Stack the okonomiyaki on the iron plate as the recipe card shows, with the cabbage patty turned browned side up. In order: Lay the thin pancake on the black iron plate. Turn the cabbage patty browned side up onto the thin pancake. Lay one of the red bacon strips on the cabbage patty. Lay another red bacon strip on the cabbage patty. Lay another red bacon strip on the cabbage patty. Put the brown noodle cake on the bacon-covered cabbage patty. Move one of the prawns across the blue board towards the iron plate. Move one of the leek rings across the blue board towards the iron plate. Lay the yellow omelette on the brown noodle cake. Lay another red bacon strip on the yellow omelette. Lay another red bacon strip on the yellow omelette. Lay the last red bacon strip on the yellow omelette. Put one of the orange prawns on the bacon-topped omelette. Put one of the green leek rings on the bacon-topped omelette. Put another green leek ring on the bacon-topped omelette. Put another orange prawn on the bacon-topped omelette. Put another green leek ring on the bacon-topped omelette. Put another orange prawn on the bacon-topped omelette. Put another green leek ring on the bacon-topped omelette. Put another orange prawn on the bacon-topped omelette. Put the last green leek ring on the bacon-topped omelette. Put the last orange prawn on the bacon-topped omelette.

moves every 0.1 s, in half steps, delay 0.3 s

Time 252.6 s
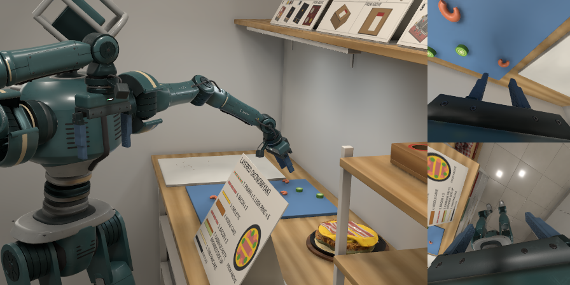C515 R443585537500600501439501421110e382542493 L570664760544587524452500588045e487581717

hold
hold
hold
hold
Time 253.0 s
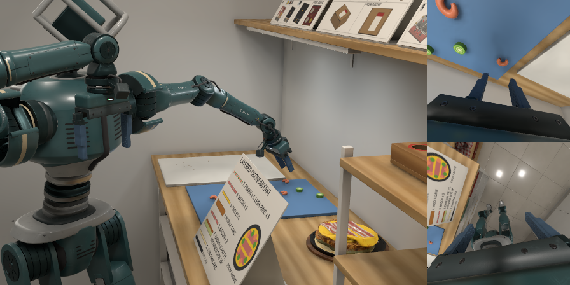C515 R443585537500600501439501421110e382542493 L570664760544587524452500588045e487581717

hold
hold
hold
hold
